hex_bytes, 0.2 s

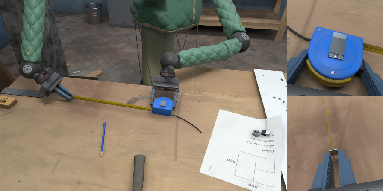R -351 711 904, 78 59 -21, -26 0 -96, 12. L 77 714 847, -18 56 -81, -98 0 22, 87. Camera 732, -1 62 79, 100 1 0

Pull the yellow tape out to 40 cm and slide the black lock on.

76380271D800800800FFF8008008008008008004AE
